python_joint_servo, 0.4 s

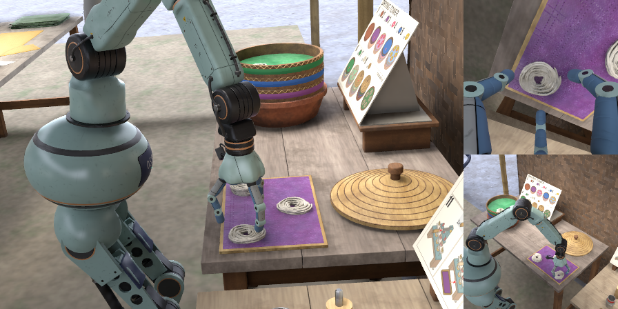R joints 47 42 97 9 37 -54, 340 -394 56, 0 0 -100, 100 0 0, 89, tips 0 -52 147, 46 27 147, -45 26 147. Torso joints 287. Base. Camera 387 -1579 690, -5 92 -38, 100 2 -8
arm.servo_j([0.827, 0.733, 1.689, 0.155, 0.640, -0.949])
arm.gripper.move(0.089)
arm.move_thumb(0.000, -0.052, 0.147)
arm.move_index(0.046, 0.027, 0.147)
arm.move_middle(-0.045, 0.026, 0.147)
torso.move(0.287)
base.move(0.000, 0.000, 0.000)

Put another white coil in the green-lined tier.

arm.servo_j([0.825, 0.765, 1.684, 0.161, 0.614, -0.954])
arm.move_index(0.045, 0.026, 0.147)
arm.move_middle(-0.046, 0.026, 0.147)
